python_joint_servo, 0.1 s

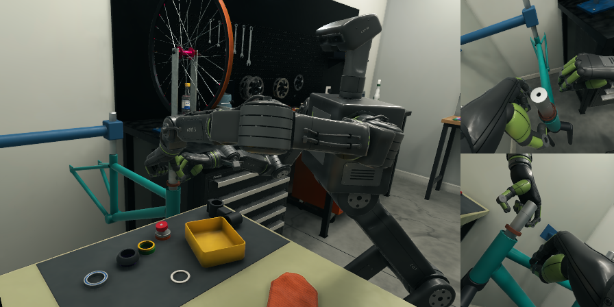R joints 13 31 -28 117 -164 29 -160, 526 -93 18, 62 36 -69, 61 33 72, 0, tips 14 41 124, 21 51 126, 4 50 125, -12 51 122, -28 53 109. L joints 102 30 -108 89 103 -37 27, 533 8 65, -21 -27 -94, -82 57 2, 34, tips 16 -13 110, 15 -80 111, 6 -44 75, -10 -41 66, -21 -39 60. Torso joints 348. Base. Camera 414 896 414, -6 -96 -28, -100 4 6
right.servo_j([0.235, 0.548, -0.480, 2.045, -2.858, 0.513, -2.799])
right.gripper.move(0.000)
right.move_thumb(0.014, 0.041, 0.124)
right.move_index(0.021, 0.051, 0.126)
right.move_middle(0.004, 0.050, 0.125)
right.move_ring(-0.012, 0.051, 0.122)
right.move_little(-0.028, 0.053, 0.109)
left.servo_j([1.773, 0.522, -1.890, 1.559, 1.806, -0.654, 0.465])
left.gripper.move(0.034)
left.move_thumb(0.016, -0.013, 0.110)
left.move_index(0.015, -0.080, 0.111)
left.move_middle(0.006, -0.044, 0.075)
left.move_ring(-0.010, -0.041, 0.066)
left.move_little(-0.021, -0.039, 0.060)
torso.move(0.348)
base.move(0.000, 0.000, 0.000)

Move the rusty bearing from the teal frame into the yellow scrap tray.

right.move_thumb(0.015, 0.044, 0.123)
right.move_index(0.021, 0.048, 0.125)
right.move_middle(0.004, 0.049, 0.125)
right.move_little(-0.028, 0.054, 0.109)
left.gripper.move(0.043)
left.move_thumb(0.017, -0.005, 0.119)
left.move_index(0.017, -0.092, 0.122)
left.move_middle(0.006, -0.050, 0.096)
left.move_ring(-0.010, -0.041, 0.065)
